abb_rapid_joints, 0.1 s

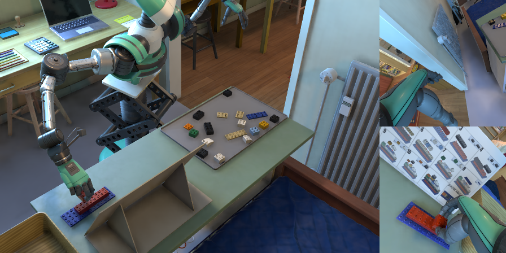R joints 79 127 -88 78 134 -48 -44, 212 -759 78, 0 1 -100, 94 -34 -1, 25, tips 14 27 124, 23 67 125, 5 68 125, -10 43 56, -22 42 51. L joints 7 56 56 129 75 -111 10, 362 437 212, 0 0 -100, -100 0 0, 96, tips 15 12 123, 21 -106 124, 4 -106 125, -13 -107 122, -28 -104 102. Torso joints 169. Base. Camera 876 -1442 1115, -29 71 -64, 92 38 1
T_ROB_R: MoveAbsJ [79.4,127.5,-88.5,77.7,133.5,-47.6,-44.2], vmax, fine, tool0;
T_ROB_R: g_MoveTo 25.5;
T_ROB_R: Set_thumb [13.9,27.0,123.7];
T_ROB_R: Set_index [22.5,67.3,125.1];
T_ROB_R: Set_middle [5.2,67.6,124.5];
T_ROB_R: Set_ring [-9.8,42.9,56.2];
T_ROB_R: Set_little [-21.7,41.6,51.1];
T_ROB_L: MoveAbsJ [6.7,55.9,56.0,129.0,75.1,-110.5,9.9], vmax, fine, tool0;
T_ROB_L: g_MoveTo 96.0;
T_ROB_L: Set_thumb [15.0,12.0,123.1];
T_ROB_L: Set_index [21.1,-105.7,124.2];
T_ROB_L: Set_middle [4.0,-106.2,125.3];
T_ROB_L: Set_ring [-12.5,-106.9,121.5];
T_ROB_L: Set_little [-28.1,-104.4,102.2];
Set_torso [169.4];
Set_base [0.0,0.0,0.0];

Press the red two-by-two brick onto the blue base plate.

T_ROB_R: MoveAbsJ [80.9,121.2,-90.6,63.9,137.0,-50.8,-50.1], vmax, fine, tool0;
T_ROB_R: g_MoveTo 10.5;
T_ROB_R: Set_thumb [16.8,57.9,111.8];
T_ROB_R: Set_index [21.7,50.1,119.8];
T_ROB_R: Set_middle [5.1,52.5,118.5];
T_ROB_R: Set_ring [-10.0,42.4,55.8];
T_ROB_R: Set_little [-21.0,40.8,52.0];
T_ROB_L: MoveAbsJ [6.6,55.8,56.0,129.1,75.0,-110.5,9.8], vmax, fine, tool0;
Set_base [0.0,0.2,0.0];
